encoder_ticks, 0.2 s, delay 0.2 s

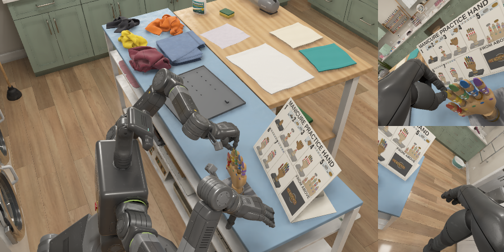R joints 157 69 -87 94 -82 108 -154, 412 -400 322, 0 0 -100, 100 0 0, 96, tips 15 -12 123, 21 106 124, 4 106 125, -13 107 122, -28 104 102. L joints 149 4 -91 89 87 -101 97, 482 -51 264, 21 6 -98, -93 -28 -21, 0, tips 14 -42 123, 17 -52 125, 6 -45 64, -10 -42 57, -21 -41 52. Torso joints 145. Base. Camera 145 -986 1296, 14 72 -68, 97 -24 -5
3831,2834,1061,3117,1110,3280,299,96,15,-12,123,21,106,124,4,106,125,-13,107,122,-28,104,102,3741,2092,1009,3061,3035,900,3147,0,14,-42,123,17,-52,125,6,-45,64,-10,-42,57,-21,-41,52,145,0,0,2048

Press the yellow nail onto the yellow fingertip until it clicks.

3829,2835,1060,3118,1109,3277,299,96,15,-12,123,21,106,124,4,106,125,-13,107,122,-28,104,102,3737,2093,994,3077,3037,914,3161,0,21,-78,102,25,-14,100,6,-44,63,-10,-43,56,-21,-41,51,145,0,0,2048
